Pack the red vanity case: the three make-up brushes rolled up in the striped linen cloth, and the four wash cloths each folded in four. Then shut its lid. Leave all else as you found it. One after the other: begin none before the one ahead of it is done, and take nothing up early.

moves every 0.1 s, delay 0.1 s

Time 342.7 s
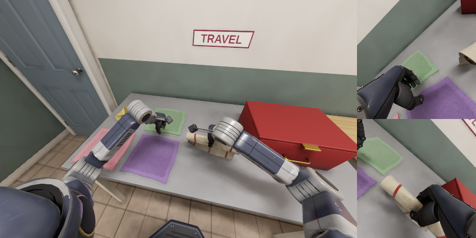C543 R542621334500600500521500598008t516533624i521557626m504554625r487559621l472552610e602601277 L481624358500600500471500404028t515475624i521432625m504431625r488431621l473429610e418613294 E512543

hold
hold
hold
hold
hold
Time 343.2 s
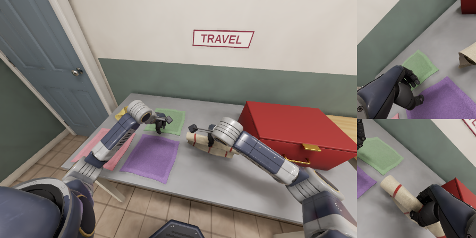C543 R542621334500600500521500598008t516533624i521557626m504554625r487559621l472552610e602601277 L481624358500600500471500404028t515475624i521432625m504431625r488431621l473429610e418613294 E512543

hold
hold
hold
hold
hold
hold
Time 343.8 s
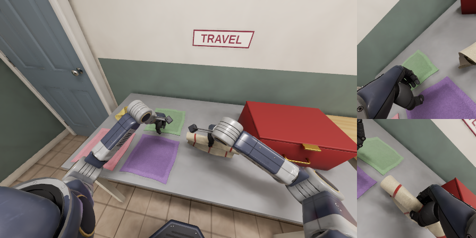C543 R542621334500600500521500598008t516533624i521557626m504554625r487559621l472552610e602601277 L481624358500600500471500404028t515475624i521432625m504431625r488431621l473429610e418613294 E512543

hold
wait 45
R500503499500499500500
R501508500
R501512501
R501514502
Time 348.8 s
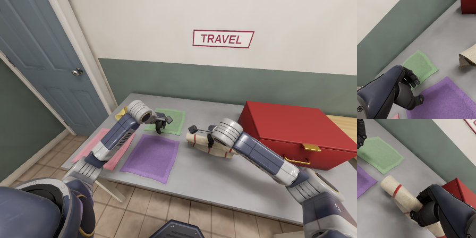C543 R542624335500600500521500598008t516533624i521557626m504554625r487559621l472552610e602603275 L481624358500600500471500404028t515475624i521432625m504431625r488431621l473429610e418613294 E512543

R501514503
R502513505
R502511506501500500500
R502509508502500500500e502501497
R503507510503500500500
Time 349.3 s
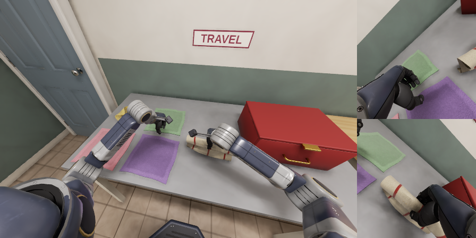C543 R543632338500600500520500598008t516533624i521557626m504554625r487559621l472552610e602605273 L481624358500600500471500404028t515475624i521432625m504431625r488431621l473429610e418613294 E512543

R503506512
R503506514502500500500
R503506514502500500500
R503506513503500499500
R503506513503500499500
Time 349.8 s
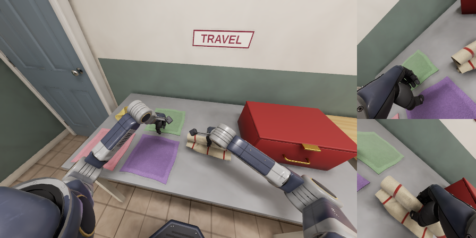C543 R545636346501600504521496598008t516533624i521557626m504554625r487559621l472552610e601606273 L481624358500600500471500404028t515475624i521432625m504431625r488431621l473429610e418613294 E512543

R502507512503500500500
R502507512503500500500
R503507512503500499500e500499502
R503506512503500499500e500498502
R503506512503500500500e498500501
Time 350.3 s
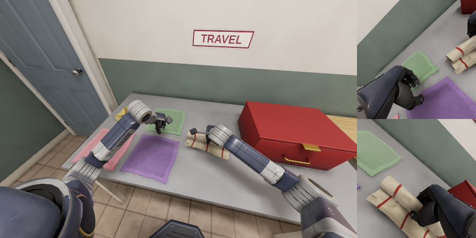C543 R546640353502600510520490597008t516533624i521557626m504554625r487559621l472552610e601606274 L480624358500600500471500404028t515475624i521432625m504431625r488431621l473429610e418613294 E512543

R502507511503500500500e498502500
R503508511504500499500e497502501
R503507512504500499500
R503508511503500500500
R503509511503500500500
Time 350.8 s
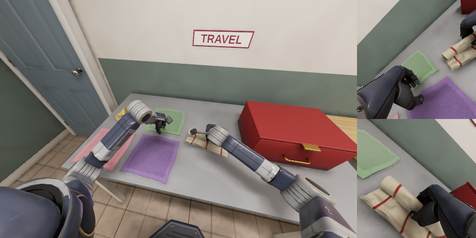C543 R548644361503599515520484597008t516533624i521557626m504554625r487559621l472552610e599608274 L481624358500600500471500404028t515475624i521432625m504431625r488431621l473429610e418613294 E512543

R502509510503500499500
R502508510503500499500
R502507508
R502504505502500500500
Ri499490497
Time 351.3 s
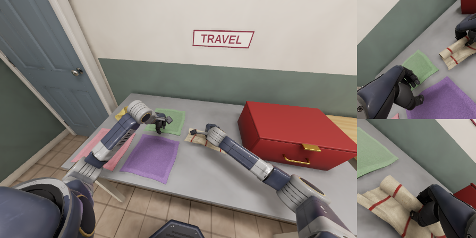C543 R549649366504598519520480596008t516533624i521557626m504554625r487559621l472552610e598609274 L481624358500600500471500404028t515475624i521432625m504431625r488431621l473429610e418613294 E512543

R501501499
hold
Rm500496498
R500501499i499489496
R500499499
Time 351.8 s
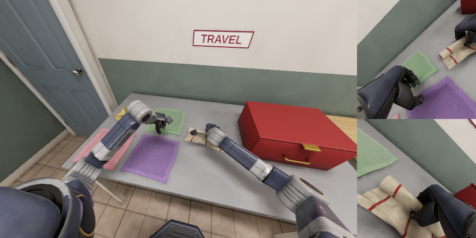C543 R549649367504598521520479596008t516532624i521557626m504554625r487559621l472552610e597609274 L481624358500600500471500404028t515475624i521432625m504431625r488431621l473429610e418613294 E512543

hold
hold
hold
hold
Rt500509497i500496498m500502500r500504501l499504501
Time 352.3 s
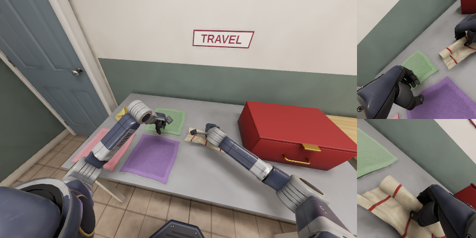C543 R549649367504598520520479596007t516532624i521556626m504553625r487559621l472552610e597609274 L481624358500600500471500404028t515475624i521432625m504431625r488431621l473429610e418613294 E512543

Rt499494500i500512500m500515501r500514501l498517502
Rt499481501i500524500m500527501r500520501l499527501
Rt499476501i500522500m500523500l501527499
Rt500482500i500518499m500516499r500512499
Ri500508499m500507499r500507499l502510498
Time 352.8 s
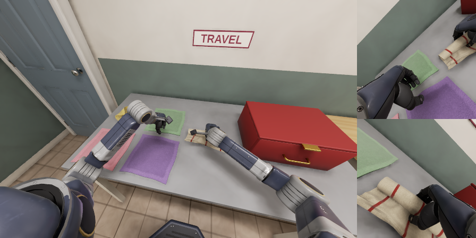C543 R549649367504598520520479596049t515515625i521578626m504578626r487578622l471579611e597609274 L481624358500600500471500404028t515475624i521432625m504431625r488431621l473429610e418613294 E512543

Rm500504500
Ri500501500
hold
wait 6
R500492498499500500500
R501484498497500501500 L501500499
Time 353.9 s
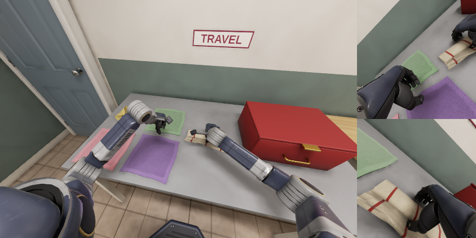C543 R549649367504598520520479596059t515510624i521584625m504583625r487584621l472586609e598608274 L481624358500600500471500404028t515475624i521432625m504431625r488431621l473429610e418613294 E512543

R501479496495500501500 L502501499
R502479494494500501500 L504502500
R507483492495497501500 L510504501500502500500
R513488489496495501500 L517506501500503500500
R519492486496494500500e518494488 L525507502500504500500
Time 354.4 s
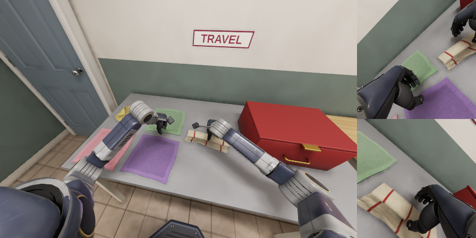C543 R551639364502599512517488598059t515510624i521584625m504583625r487584621l472586609e602604275 L484626359500600500469500405028t515475624i521432625m504431625r488431621l473429610e420613295 E512543

R523494484496494500500e520495484 L530508503500504500500
R523496484497494501500e518497482 L532509503500503500500
R520498485497494501500 L531510502500503500500
R517499486497495500500 L529510501501504500500
R515500486497496500500 L526510501501504500500
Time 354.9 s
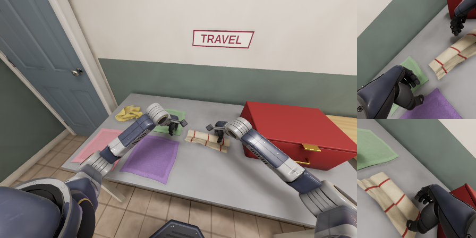C543 R562637356500600505506495600059t515510624i521584625m504583625r487584621l472586609e610603265 L500631361499600499462499407028t515475624i521432625m504431625r488431621l473429610e429613302 E512543

R513502487498496500500 L525510500500503499500
R512503487498495500500 L526511500500503499500
R511504487498495500500 L526511500500503500500e514497508
R510505488498496500500 L524511500501503500500e513497508
R507505491498497500500 L518509499501502500500
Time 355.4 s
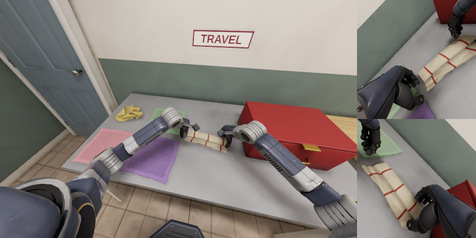C543 R570639348500600501498499600059t515510624i521584625m504583625r487584621l472586609e615604257 L515638361499600499457499410028t515475624i521432625m504431625r488431621l473429610e437612305 E512543

R504504494499498500500 L512506499
R502502496 L506502499500501499500
R500500498 L501500499
L499499499500500500500
hold
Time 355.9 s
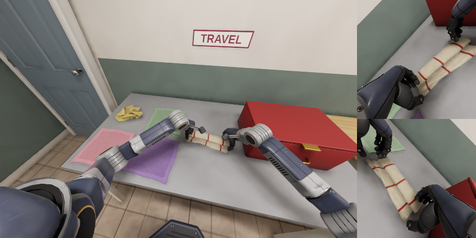C543 R571640346500600500495500600059t515510624i521584625m504583625r487584621l472586609e615605255 L519640361500600500455500411028t515475624i521432625m504431625r488431621l473429610e439612306 E512543

hold
hold
R497494500502501500500 L493494499500499500500
R494488501503503500500 L487488498500498500500
R490486502505506500500e498497507 L480483497501497499500
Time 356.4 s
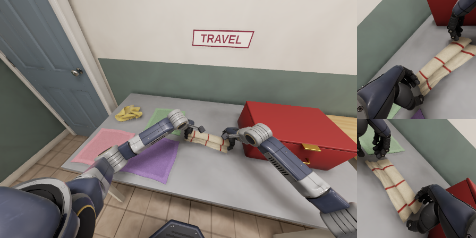C543 R570638347500600502497498600059t515510624i521584625m504583625r487584621l472586609e615604256 L517637361500600500456499410028t515475624i521432625m504431625r488431621l473429610e437612306 E512543

R487487503506507500500 L475481497501496499500
R484490504507508499500 L471483497500496500500
R482493504508508498500 L471485496499496500500
R481495504508508498500 L470486496500496500500e483498494
R479496505508509499500 L470487496500497501500
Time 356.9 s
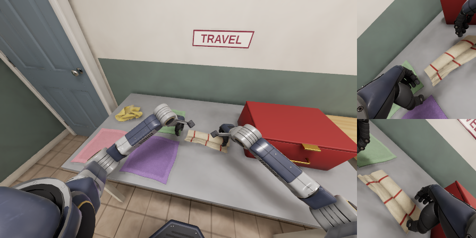C543 R562633350503599516512484598059t515510624i521584625m504583625r487584621l472586609e611607261 L502628359501600500463501407028t515475624i521432625m504431625r488431621l473429610e429612302 E512543

R477497506508508499500 L469489496500497501500
R476497506507508498500 L467490496500497500500
R474498506507508498500e480503521 L466492495499497500500
R473498506508508499500e479502520 L467494496499496500500
R478499505506507499500e481502516 L474496497500497500500
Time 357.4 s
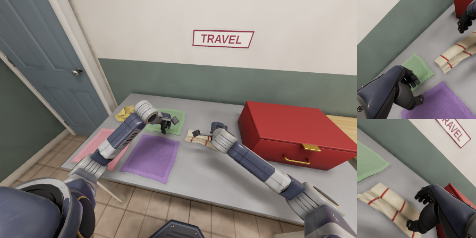C543 R549632355509595529527470591059t515510624i521584625m504583625r487584621l472586609e600610271 L484624358500600500469500405028t515475624i521432625m504431625r488431621l473429610e420613295 E512543

R484500503504504499500e486501512 L482498497
R492500501502502500500 L491499497
hold
L501499499500499500500
hold
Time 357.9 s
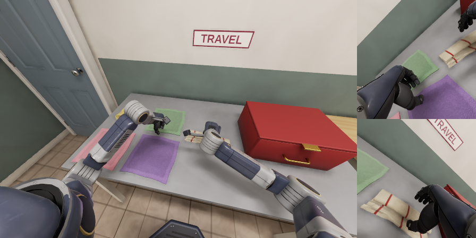C543 R544632356511594532530466589059t515510624i521584625m504583625r487584621l472586609e596610274 L479623357500600500471500404028t515475624i521432625m504431625r488431621l473429610e417614293 E512543

hold
Rt500501500
Rt515509501i501510499m500504501r500501500
Rt543531494i502528494m500517502r499512501l499503499
Rt554554477i504546483m500541497r498533496l496510497
Rt538570460i505547475m500556484r497543489l491525487
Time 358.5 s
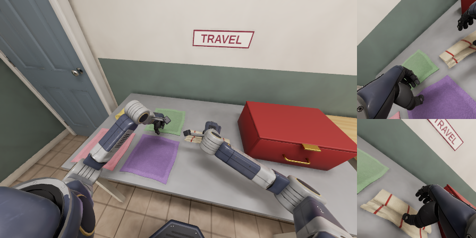C543 R544632356511594532530466589056t555535620i523610620m504601628r487597622l471589608e596610274 L479623357501600500471500404028t515475624i521432625m504431625r488431621l473429610e418614293 E512543

Rt501568455i503528482m501546481r496546477l489532479
Rt486545468i502512491
Rt485521485i501507493m500510491l496512489
Rt494507494i501505495m500508492r499506494l499504495
R500501499t496503498i500501498l499502497
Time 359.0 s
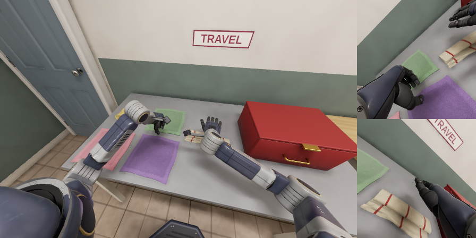C543 R544632356511594532530466589028t558602575i527642599m504649606r483643599l461621588e596610274 L479623357501600500471500404028t515475624i521432625m504431625r488431621l473429610e418614293 E512543

R501507501501500500500
R501515504501500499500t498501501
R501523506502500499500i500503496
R501529507
R502532506502500500500e497508494
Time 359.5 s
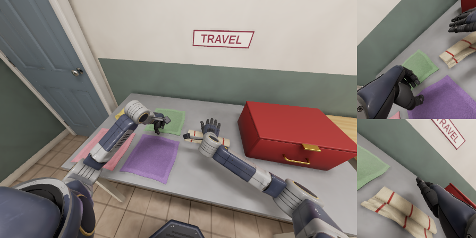C543 R545642359512593534530464588028t556604574i526640601m504653602r482645597l460623585e595614271 L479623357501600500471500404028t515475624i521432625m504431625r488431621l473429610e418614293 E512543

R501532505502500499500e496506496
R501531504e494507496
R501530503501500500500e494508496
R501524503i501503496e495506497
R501517501e496504499
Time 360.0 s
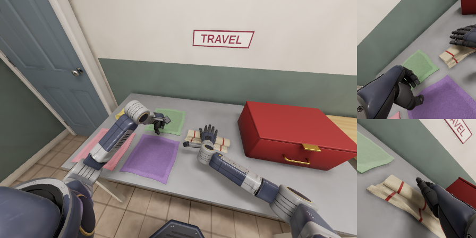C543 R545659362512593536530462588028t556604574i526640601m504653602r482645597l460623585e592618269 L479623357501600500471500404028t515475624i521432625m504431625r488431621l473429610e418614293 E512543

R501508500
hold
Ri500503496
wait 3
R500500499
R500501499
